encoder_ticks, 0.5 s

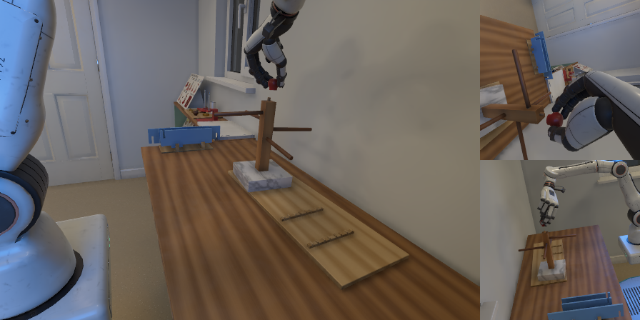R joints -3 12 78 -107 -86 79, 674 199 355, 57 19 -80, -32 95 0, 26, tips 22 43 177, 34 91 178, 9 89 178, -14 61 79, -31 59 72. Torso joints 373. Base. Camera 230 -439 404, 44 81 -38, 89 -45 6
2013,2190,2931,827,1073,2943,26,22,43,177,34,91,178,9,89,178,-14,61,79,-31,59,72,373,0,0,2048

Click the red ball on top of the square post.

1996,2196,2945,832,1097,2916,11,22,54,174,33,85,176,9,82,175,-15,60,79,-30,59,73,373,0,0,2048
